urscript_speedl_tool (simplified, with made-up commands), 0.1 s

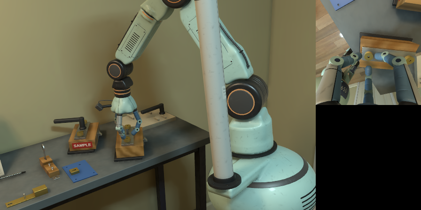R -154 551 1207, 0 100 -1, 34 1 94, 36, tips 0 -26 147, 22 13 146, -22 13 146. Base. Camera 654, -2 35 94, 100 6 0

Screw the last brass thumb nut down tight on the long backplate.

speedl(in_tool([0.002, 0.003, 0.059, 0.00, 0.00, 0.00]), a=5)
rq_move(214)
set_thumb([0.000, 0.000, 0.000])
set_index([-0.010, -0.006, 0.000])
set_middle([0.006, -0.010, 0.000])
set_base([0.000, 0.000, 0.00])
